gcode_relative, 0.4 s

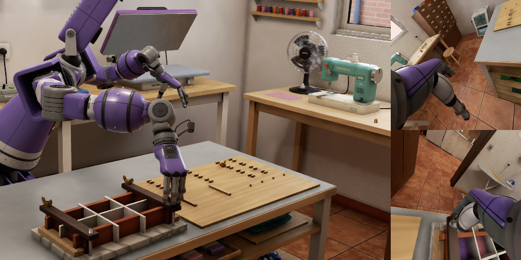R 504 -652 98, 0 0 -100, 29 -96 0, 6, tips 16 34 124, 22 55 126, 4 56 125, -13 50 121. L 455 302 121, 0 0 -100, -100 0 0, 96, tips 15 12 123, 21 -106 124, 4 -106 125, -13 -107 122. Base. Camera 525 -1984 654, 2 96 -27, 100 0 4

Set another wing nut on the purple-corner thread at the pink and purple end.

T1 G91 G1 X-0.5 Y-1.2 Z1.4 A0.0 B0.0 C0.0 S11.0
T1 M100 (thumb) -1.2 -11.1 1.6
T1 M100 (index) 1.2 7.9 0.7
T1 M100 (middle) -1.0 6.9 0.6
T1 M100 (ring) -0.1 3.6 0.3
